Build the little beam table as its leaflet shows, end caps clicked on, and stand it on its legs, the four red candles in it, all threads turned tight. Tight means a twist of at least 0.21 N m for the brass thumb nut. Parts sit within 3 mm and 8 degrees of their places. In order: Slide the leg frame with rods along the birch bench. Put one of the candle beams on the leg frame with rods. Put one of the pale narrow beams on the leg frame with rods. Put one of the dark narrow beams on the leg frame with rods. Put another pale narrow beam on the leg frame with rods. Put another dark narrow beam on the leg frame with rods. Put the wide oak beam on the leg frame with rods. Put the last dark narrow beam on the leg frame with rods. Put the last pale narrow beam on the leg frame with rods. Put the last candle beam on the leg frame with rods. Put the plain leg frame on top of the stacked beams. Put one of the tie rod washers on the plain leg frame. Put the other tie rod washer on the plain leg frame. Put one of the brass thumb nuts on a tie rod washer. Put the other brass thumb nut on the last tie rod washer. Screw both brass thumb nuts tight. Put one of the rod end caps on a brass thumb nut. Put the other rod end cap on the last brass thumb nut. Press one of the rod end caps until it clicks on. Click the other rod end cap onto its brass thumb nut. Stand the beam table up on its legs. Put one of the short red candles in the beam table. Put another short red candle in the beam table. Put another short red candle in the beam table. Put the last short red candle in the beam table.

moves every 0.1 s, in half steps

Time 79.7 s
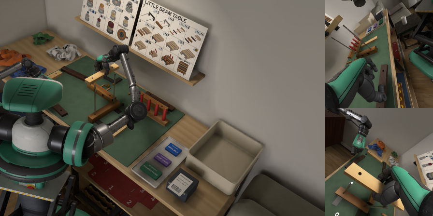C542 R458780619498600498419500559033t515523624i521570625m504571625r488570622l473568609e508776543 L383825609500600500403500524027t516482606i516424608m506457574r490460566l479461560e299798566

hold
hold
hold
R506498494
R511498490
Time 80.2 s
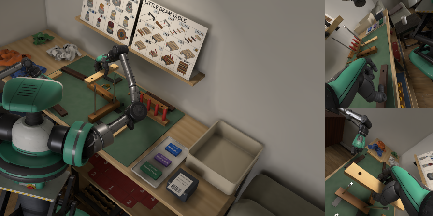C542 R458780619498600499419499559033t515523624i521570625m504571625r488570622l473568609e508776543 L383825609500600500403500524027t516482606i516424608m506457574r490460566l479461560e299798566

R516498484500502500500e515500483
R519498483500504500500e518496481
R517500482
R515504486500502500500
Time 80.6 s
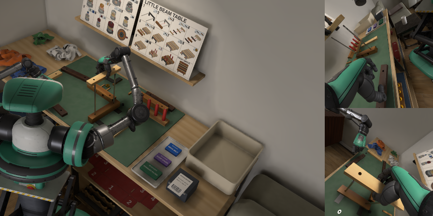C542 R462780616498600499420499560033t515523624i521570625m504571625r488570622l473568609e511776540 L383826609500600500403500524027t516482606i516424608m506457574r490460566l479461560e299799566

R511502490500502500500
R507506492
R503510495
R501514498
